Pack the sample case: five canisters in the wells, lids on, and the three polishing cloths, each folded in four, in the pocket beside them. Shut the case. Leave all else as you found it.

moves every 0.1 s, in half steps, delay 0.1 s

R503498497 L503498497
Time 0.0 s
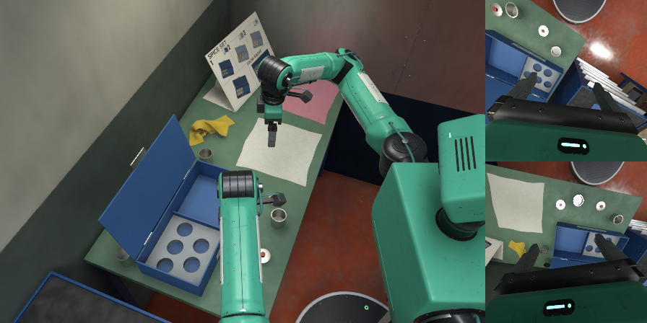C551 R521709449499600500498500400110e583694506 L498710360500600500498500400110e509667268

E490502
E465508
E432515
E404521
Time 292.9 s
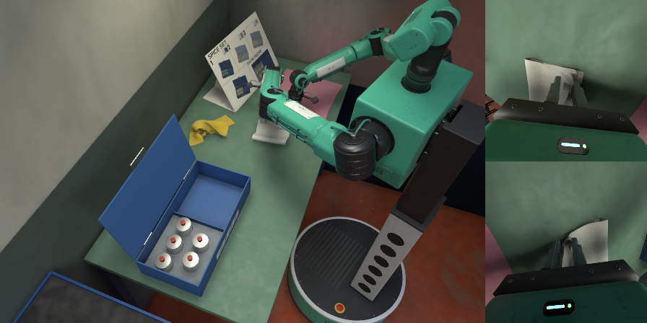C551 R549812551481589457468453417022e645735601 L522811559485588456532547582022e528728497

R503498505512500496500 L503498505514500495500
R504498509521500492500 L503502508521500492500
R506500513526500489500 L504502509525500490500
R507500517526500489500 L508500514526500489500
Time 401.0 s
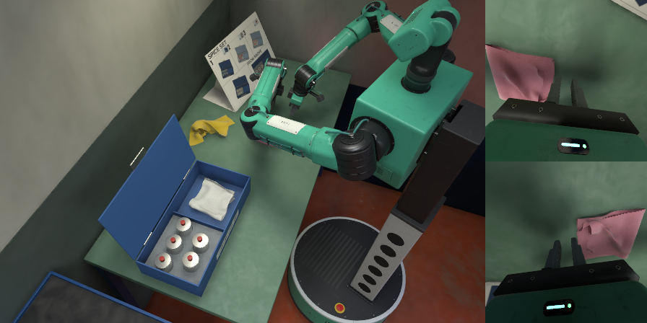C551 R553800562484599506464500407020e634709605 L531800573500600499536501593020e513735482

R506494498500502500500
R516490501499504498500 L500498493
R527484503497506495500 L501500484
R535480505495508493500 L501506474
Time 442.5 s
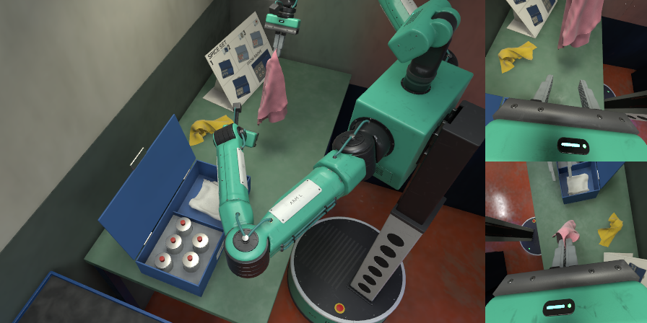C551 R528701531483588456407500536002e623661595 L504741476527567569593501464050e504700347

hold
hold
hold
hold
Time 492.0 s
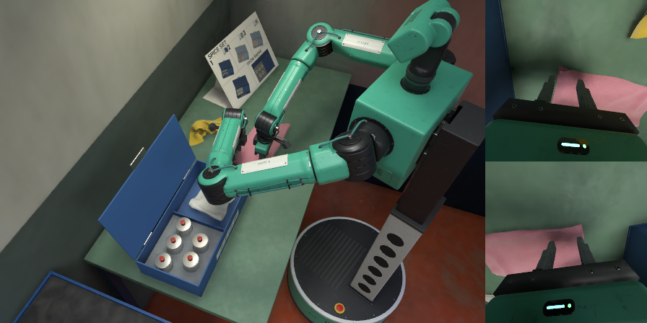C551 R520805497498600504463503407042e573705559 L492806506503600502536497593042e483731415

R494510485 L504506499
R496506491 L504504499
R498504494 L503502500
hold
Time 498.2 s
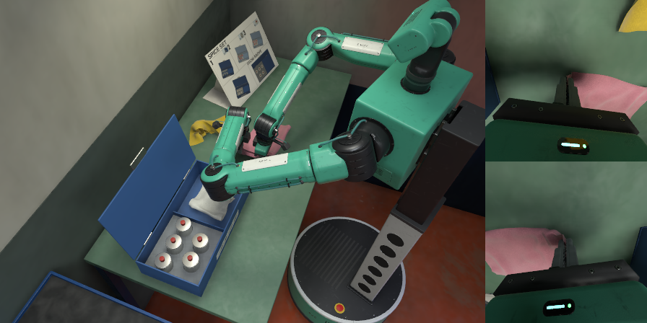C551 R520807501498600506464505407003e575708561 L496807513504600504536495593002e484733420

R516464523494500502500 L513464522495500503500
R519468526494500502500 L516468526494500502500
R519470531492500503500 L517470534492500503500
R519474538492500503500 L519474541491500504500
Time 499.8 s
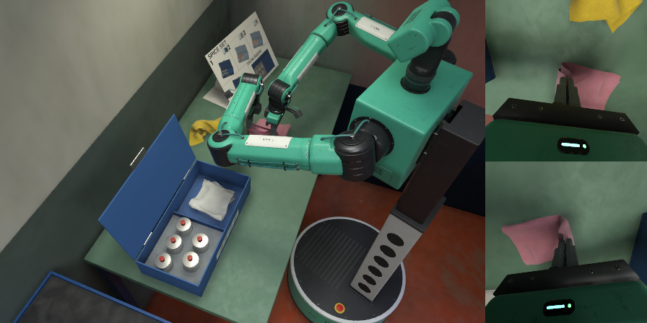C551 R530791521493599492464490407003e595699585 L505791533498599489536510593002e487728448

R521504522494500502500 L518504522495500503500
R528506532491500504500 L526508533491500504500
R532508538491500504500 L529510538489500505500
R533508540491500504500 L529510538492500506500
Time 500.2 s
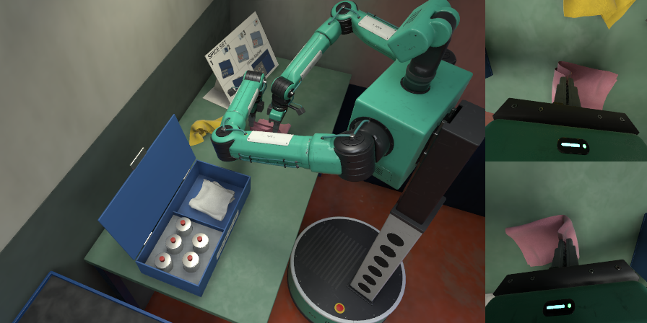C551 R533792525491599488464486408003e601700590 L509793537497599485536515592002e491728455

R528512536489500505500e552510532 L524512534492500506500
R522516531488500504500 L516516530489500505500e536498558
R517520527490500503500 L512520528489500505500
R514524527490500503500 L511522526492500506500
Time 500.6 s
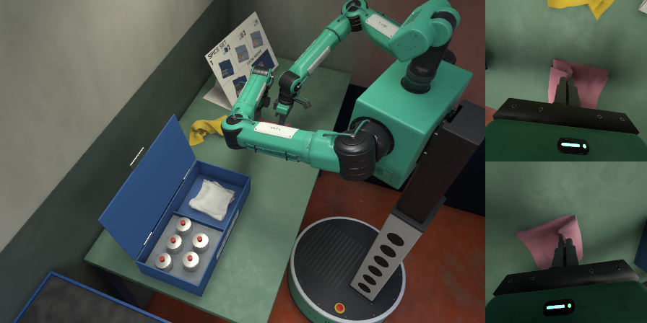C551 R538795534487597480465477409003e612702597 L514796545494597477535524591003e498728468

R514526527488500504500 L511526526492500506500
R514524527489500505500 L510524527489502505500
R515524524489500505500 L510522525489502505500
R513522522488500504500 L509520523492500506500
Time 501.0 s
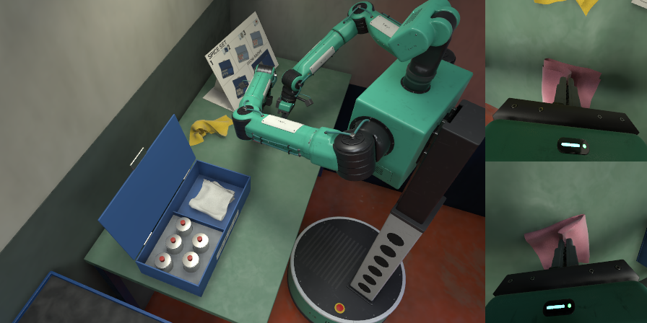C551 R541801540484595472466469411003e621708601 L517802552491595469534533588003e507730479

R511522519490500503500 L507520520492500506500
R509520516492500503500 L504520517493500505500
R509518513492500503500 L505518514493500505500
R508518511492500503500 L504516512493500505500
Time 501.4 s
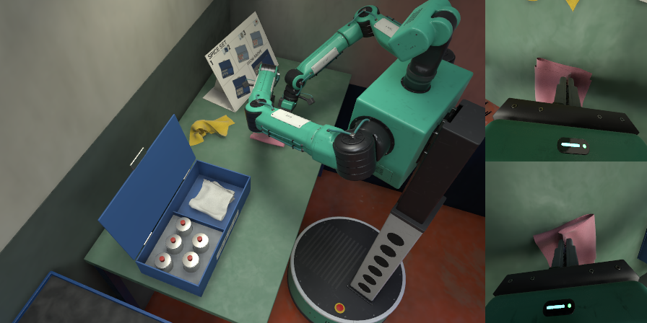C551 R543805545482592466467462414003e628713603 L518806556488592463533539586003e517731488

R508518511492500503500 L504516512493502505500
R508516511494500502500 L503516510493502505500
R506514508494500502500 L503512508495500503500
R505512504496500501500 L501508504498500504500
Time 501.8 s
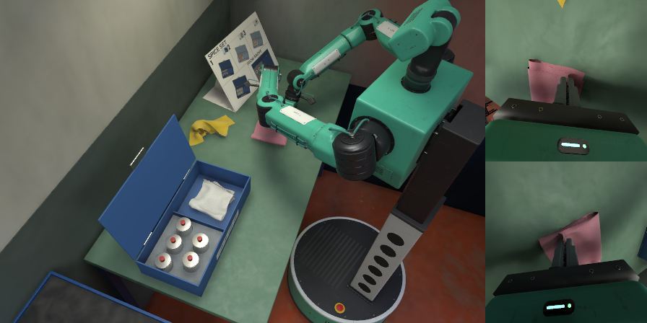C551 R544809549479590461468456416003e633717604 L520810560486589457533545583003e528733495

R506506501497500500500 L500504500
hold
R502500496
hold
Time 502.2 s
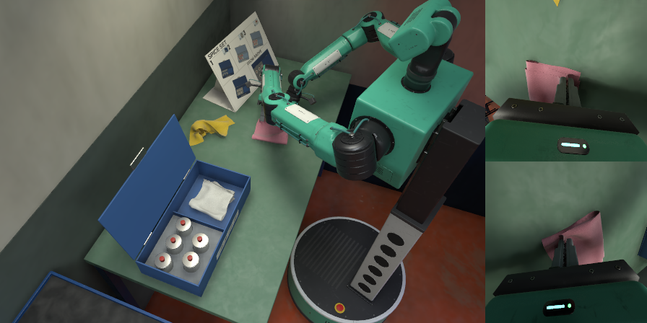C551 R545811550478588458468453418003e634719604 L520812561485588455532547582003e532733497

R502500496499500498535 L498500497500500500535
hold
R499498498502500499500
R498498497504500499500 L502502496504500499500
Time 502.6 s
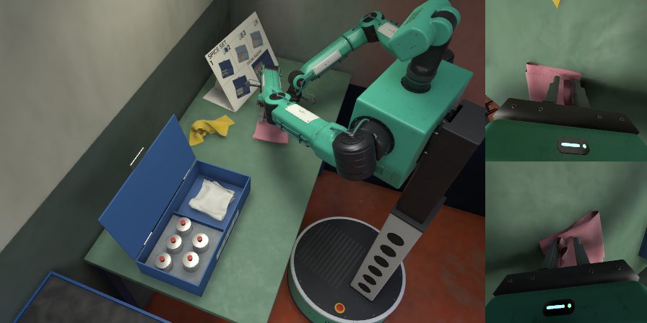C551 R545811550479588458468453418029e635719604 L520812561485588455532547582025e533733497

R498498497506500498500 L501502494506500498500
R499498498506500498500 L500502493506500498500
R500498497506500498500 L501502494505500497500
R502498496505500497500 L501502494505500497500
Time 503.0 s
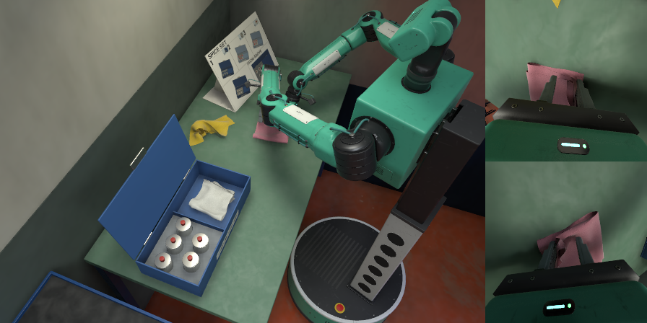C551 R545811550480590461467456416038e633718603 L520811561485590458532544584037e529733495

R500498497505498497500 L501500494506500498500
R499498498506500498500 L501500494506500498500
R499498496506500498500 L501500494505500497500
R501498494504500499500 L501500494505500497500
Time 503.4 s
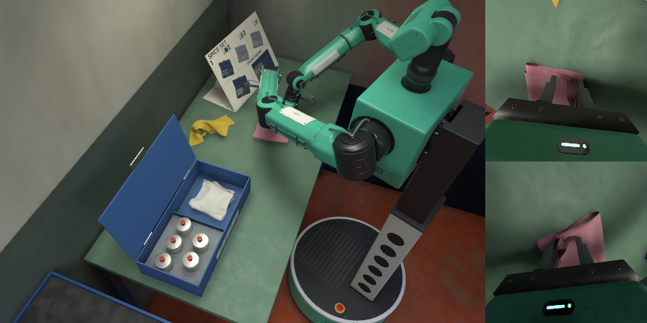C551 R545811550481592465467460415038e631717603 L520812561487591462533540585037e525733493

R500498497504500499500 L502498496506500498500
R502498499506500498500 L502498496506500498500
R500498497505500497500 L501498494506500498500
R500498497505500497500 L501498494505500497500
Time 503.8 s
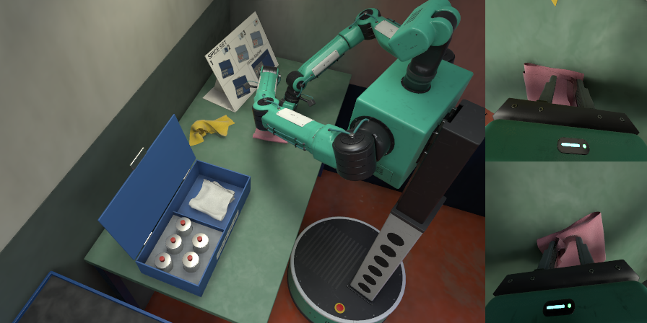C551 R545811550482593468466464413038e629715603 L520812561488593465533536587038e522733491

R500498497506500498500 L499498496505500497500
R500498497506500498500 L500498497504500499500
R500496497506500498500 L500498497504500499500
R500496497506500498500 L500496497506500498500
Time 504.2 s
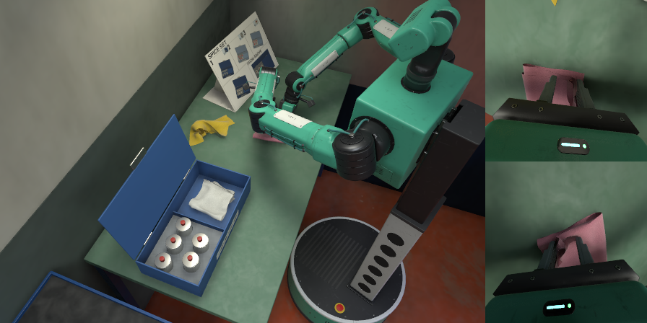C551 R545811550484595472465468412038e627714602 L520812561490594469534533588038e519734488

R500498497506500498500 L499496496506500498500
R499500496506500498500e485492496 L499498496505500497500
R500498497506500498500e485492496 L502498496505500497500
R500496497505500497500e488494496 L502498496506500498500
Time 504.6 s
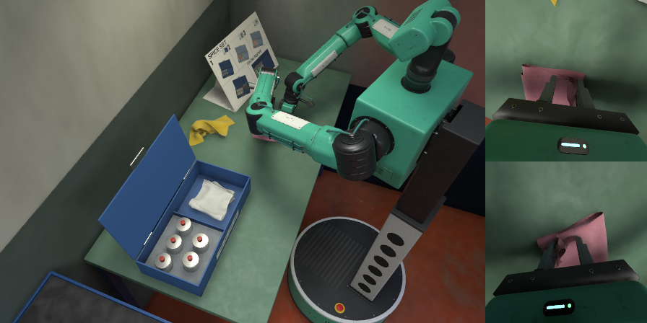C551 R545811550485596475465471411038e625712602 L520812561491596472534529589038e517734486

R502498496505500497500e490496497 L500498497506500498500
R500498497504500499500e487496495 L500498497506500498500
R500498497504500499500e487498495 L500498497506500498500
R500498497506500498500e487498495
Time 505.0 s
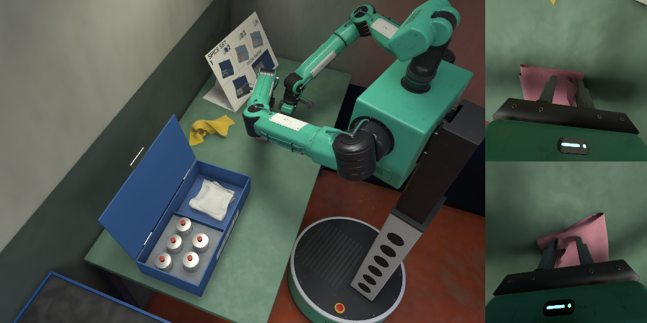C551 R545811550487597479465476410038e623711601 L520812561493597477535524591038e514734484

R500498497506500498500e485502493 L499498496505500497500
R500496497506500498500 L502496496505500497500
R500498497506500498500 L499498496506500498500
L500498497
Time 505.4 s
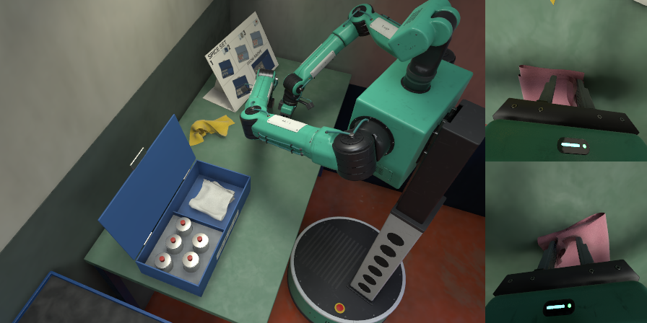C551 R545811550488598483464480409038e621710601 L520812560495598480535521591038e512734482

R500498497503500498500 L500498497504500499500
hold
hold
hold
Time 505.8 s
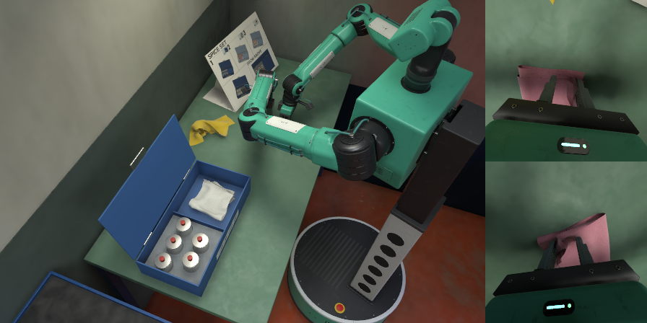C551 R545811549489598485464482408038e619709600 L520812561495598483535518592038e511735480

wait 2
R499498496 L499496496
hold
R499498496 L499498496
hold
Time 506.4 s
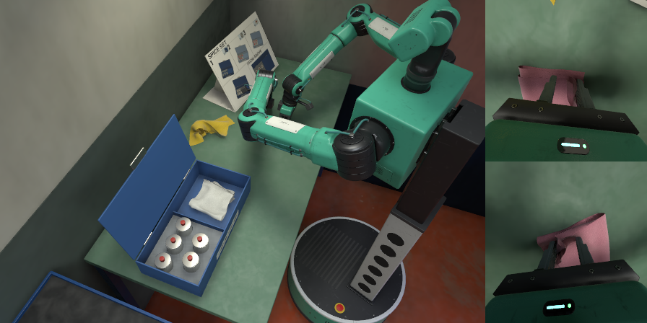C551 R545811549490598485464483408038e619709600 L520811560495598483535518592038e510734480

hold
R502500499502500499500 L502498499502500499500
R503502500508500497500 L503502500508500497500
R503504505515500494500 L503504505515500494500
R503504508520500493500 L503506508519500492500
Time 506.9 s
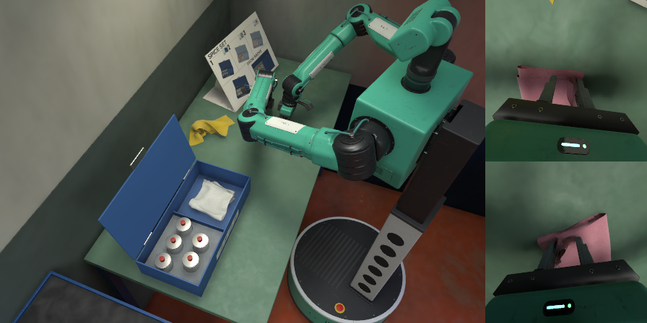C551 R545811550491599488464485408038e618709600 L520812561496599485536515592038e510735479

R506504513520500493500 L505506511519500492500
R509502516514500495500 L509504516514500495500
R508500519 L510500517
R511500519502500499500 L511498519
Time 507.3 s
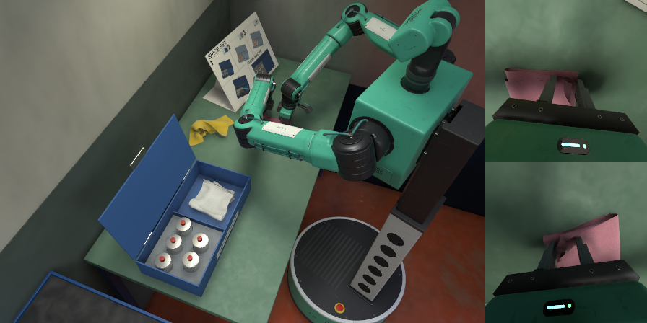C551 R546812552495600500464499407038e613707598 L521813564501600498536502593038e508737475

R511498519 L508498519502500499500
R508498519502500499500 L508498519
R507498517 L509498516503500500500
R509498516502500499500 L509498516
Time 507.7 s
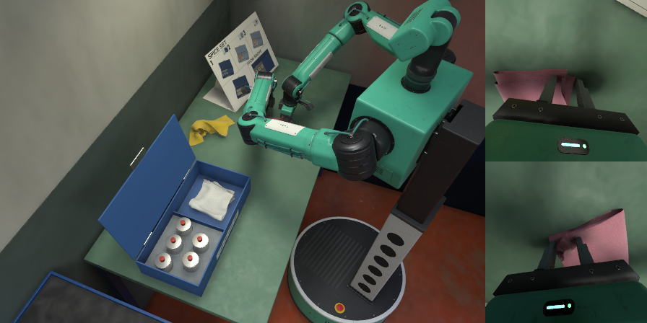C551 R548813557496600501463500407038e616706599 L523813568502600499536501593038e511737479

R510498517 L508498519503500500500
R510500517503500500500 L508498519
R507498517 L509494516502500499500
R506486513502500499500 L506482513
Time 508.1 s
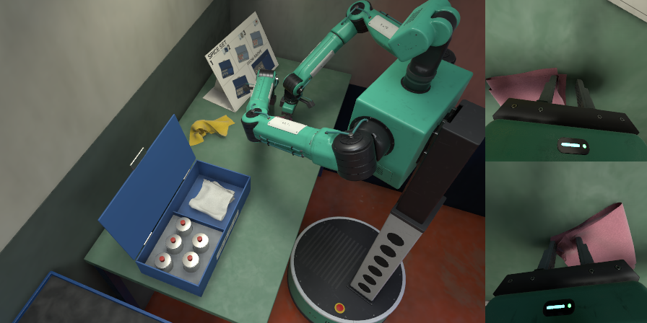C551 R549813561496600503463501407038e619706600 L524814573502600500536499593038e514737482

R504470509 L503468508
R502458503500500500500 L502456503
R501450502498500501500 L503448500498500501500
R502456499e508474504 L502452499
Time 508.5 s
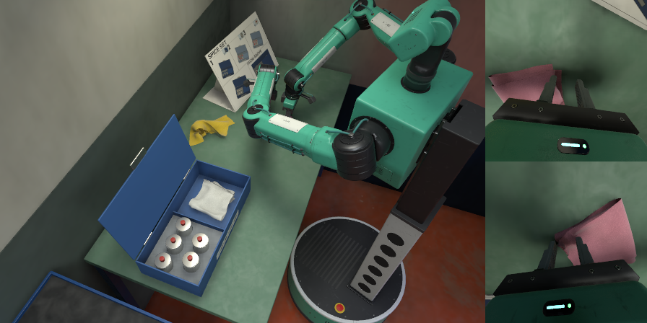C551 R550809564496600503463502407038e621702602 L525809575502600500536499593038e514734484

R502464499e505476504 L502464499
R500480497 L499480498
L500492497
hold
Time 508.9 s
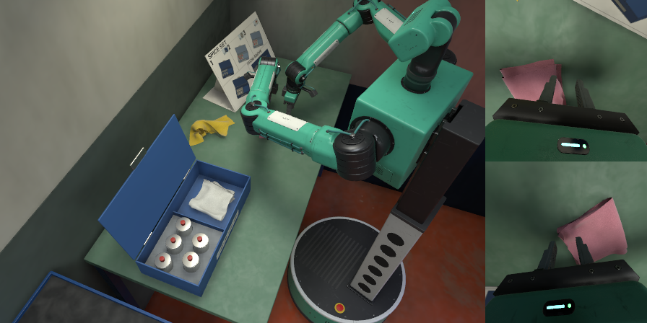C551 R551800564496600502464501407038e623697602 L526800576502600500536500593038e513731484

hold
R508496501498502501500 L500498497500500500508
R515492507498504501500 L499498496
R526484516500510500500 L501498492
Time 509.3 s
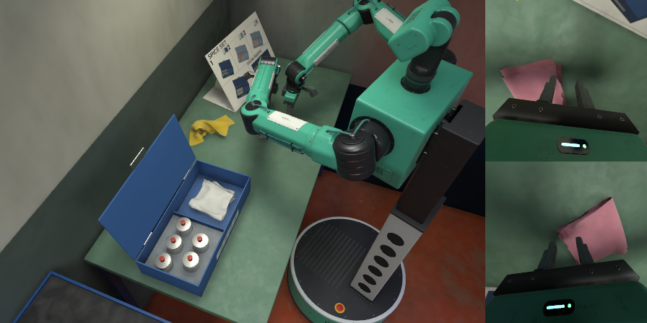C551 R551800565496600502463500407038e624697603 L526800576502600499536500593038e513731485

R537480521500514500500 L501496484500496500500
R542478524501516502500 L502494472500494500500
R542478529500518500500 L503494463501492502500
R536478531499522498500 L503494459501490502500
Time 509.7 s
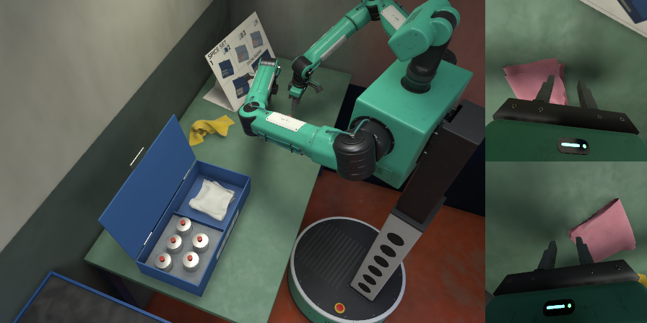C551 R558796570495600502454500411038e633695606 L526800573502600499534500594046e510731482

R529478531499524498500 L502494457500490500500
R518478532499526498500 L502494454498488501500
R512480534499530498500e516488501 L502494454498488501500
R509480533498530497500e510488500 L503494456500490500500
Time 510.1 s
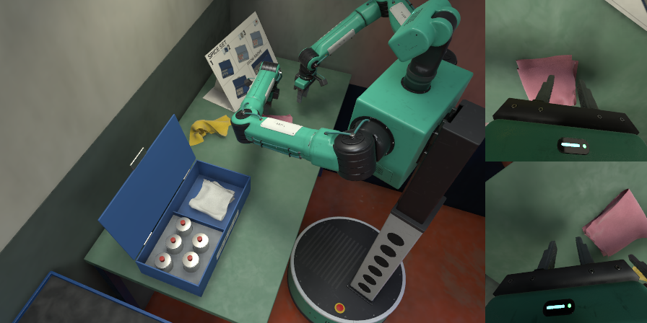C551 R564792577496600502439499421038e643693608 L526799564500600500526500597046e504732474

R509480533499530496500e517494503 L506496457503490500500
R508480531499528496500e517498503 L512502457503488500500
R507484527499526498500e507496500 L515508460502488499500
R504486519499520498500e504494499 L518512460502488499500
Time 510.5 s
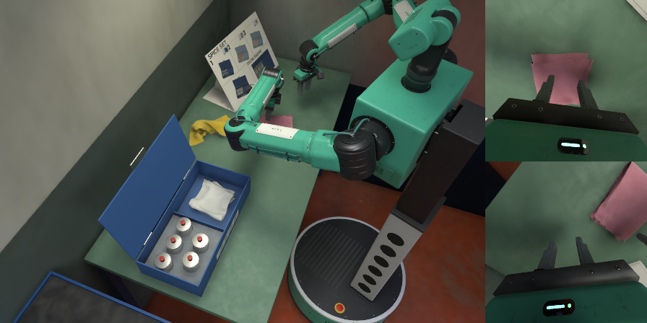C551 R566788585499600501423500436038e647691608 L528798555500600501518499598046e499733467

R503490510499512498500e503500500 L520512459503486500500
R502494503 L520514459504486499500
L521514461504488499500
L519516462503488500500
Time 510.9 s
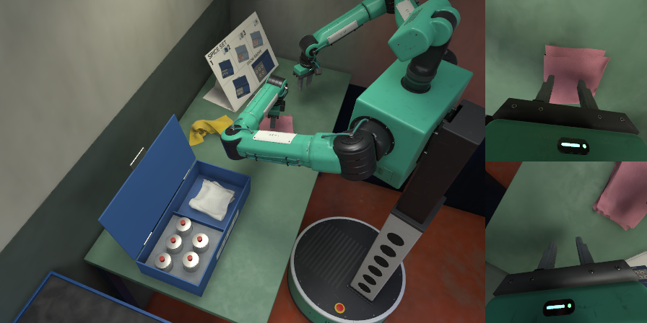C551 R567786588500600500417500444038e649690608 L532802547500600504508496600046e496736460

L517512466503488500500
L513508474502492499500
L509504481502496499500
L505502489
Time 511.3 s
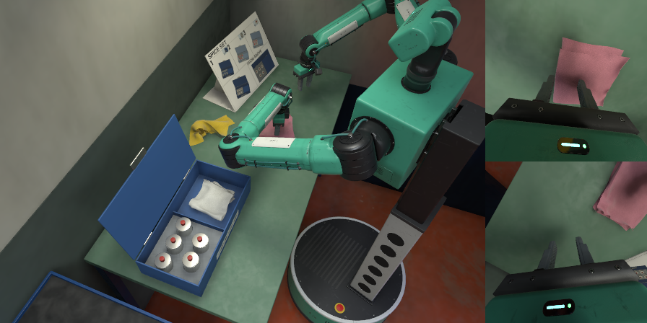C551 R567786588500600500417500444038e649690608 L535804541499600505500495600046e495740454

hold
hold
hold
L500504497
L500510497
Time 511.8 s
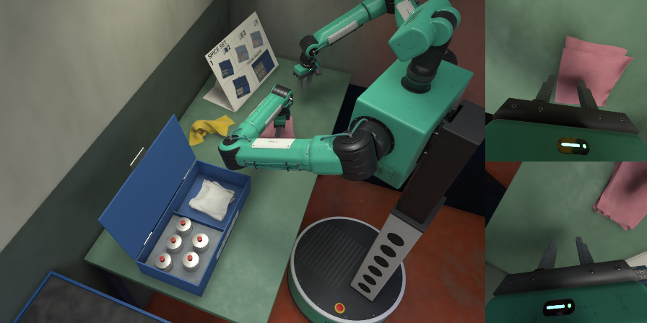C551 R567786588500600500417500444038e649690608 L536805539499600506499494600046e495740453

L500518497
L499524498
L500526497
L500522497
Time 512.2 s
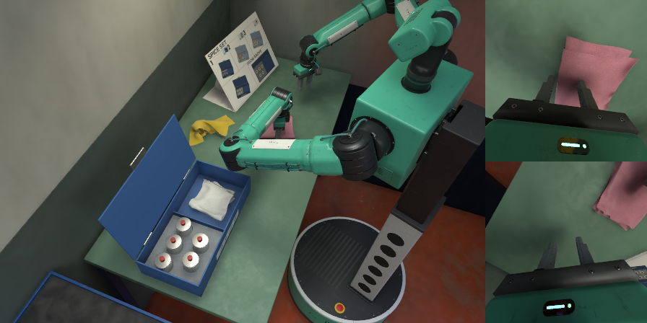C551 R567786588500600500417500444038e649690608 L536809539499600506499494600046e496742453

L500516497
L500512497
L500510497
L500510497
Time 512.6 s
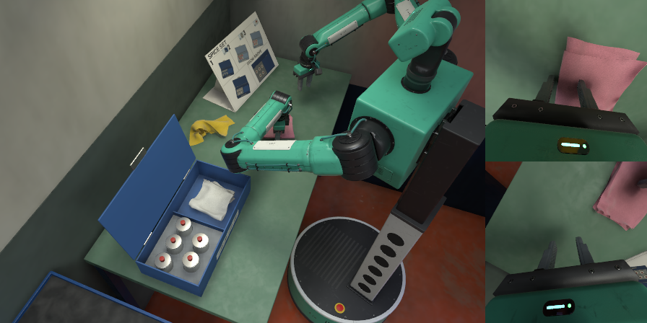C551 R567786588500600500417500444038e649690608 L536813539500600506499494600046e497744453

L500508497
L500506497
hold
hold
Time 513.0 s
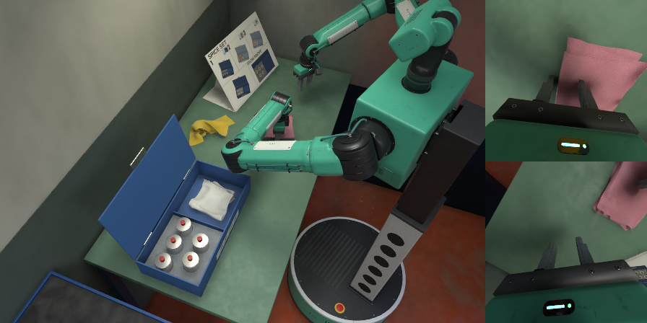C551 R567786588500600500417500444038e649690608 L536815539499600506499494600045e497744453

R499498498 L500506500502500499497
L501506502502500499492
L501506504503500500500
L502506506503500500495
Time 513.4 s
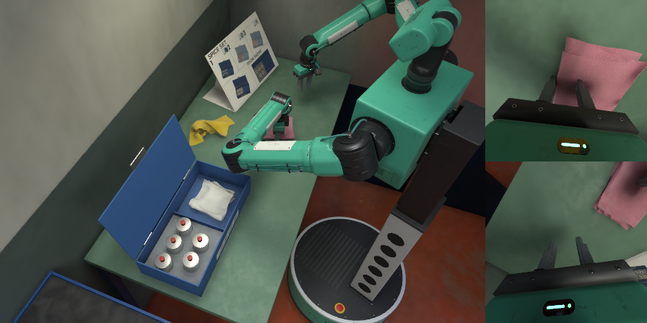C551 R567786588500600500417500444038e649690608 L536815539500600505499495600039e497744453

L500506507
L500506507503500500494
L500506507
L501506504503500500496
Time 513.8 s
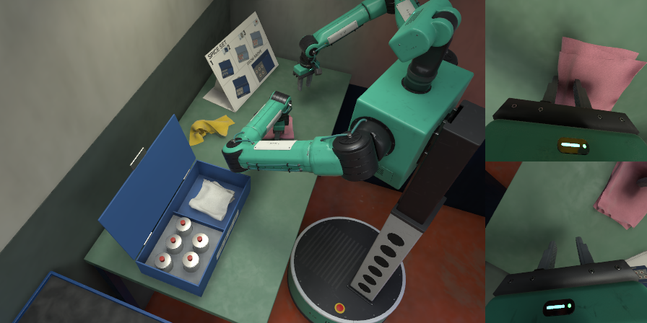C551 R567786588500600500417500444038e649690608 L536815540499600506499494600029e498744454

L502504506
L501504504503500500494
L502506506
L500504503502498499495
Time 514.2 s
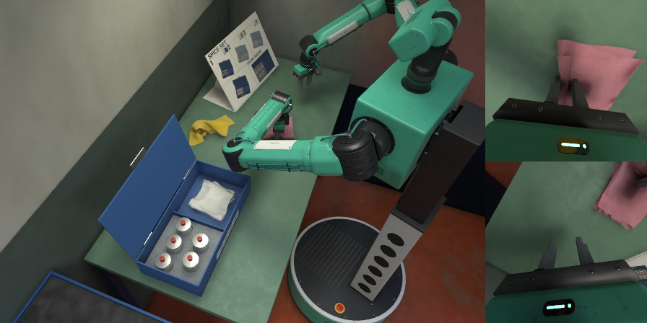C551 R567786588500600500417500444038e649690608 L536815542499600507499493600022e498744455

L501506504
L500506503502500499495
L500506503
L501506502500500500493
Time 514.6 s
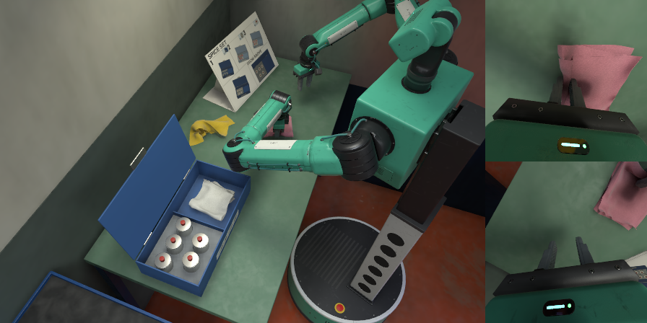C551 R567786588500600500417500444038e649690608 L536815543500600508499492600014e498745455

L500506503501500502493
L500506503500500500494
L501506504500500500494
L500506503500500500495
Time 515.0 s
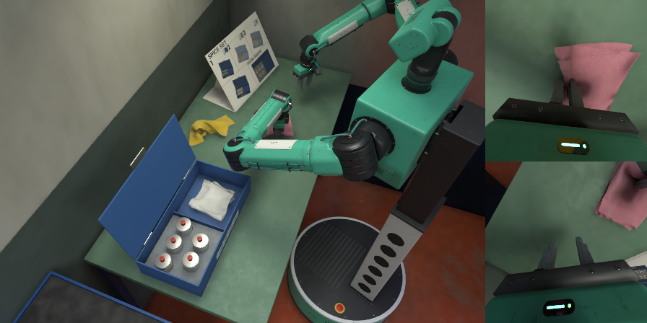C551 R567786588500600500417500444038e649690608 L536815544500600508499492600010e499745456

L500504500
hold
L502502499
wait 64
L500502497502500499514
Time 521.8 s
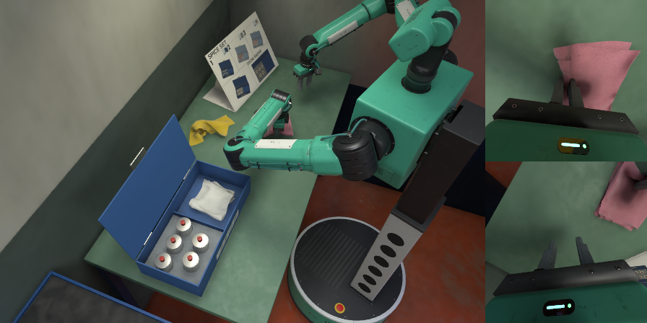C551 R567786588500600500417500444038e649690608 L536815544499600508499492600010e499745456

L500502497502500499508
hold
hold
L502500499500500500497
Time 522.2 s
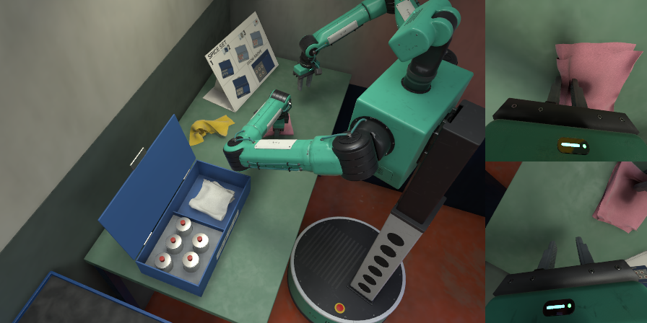C551 R567786588500600500417500444038e649690608 L536815544500600509499491600019e499745456

hold
L500500497506498501500
L500496497514498500500
L500494497522500499500
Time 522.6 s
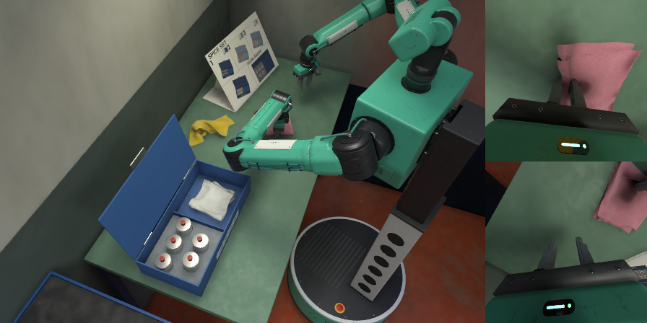C551 R567786589500600500417500444038e649690608 L536814545499599512499488599016e499745455

L500494497527500500500
L500494497527500500503
L502494496527500500500
L500492497527500500500
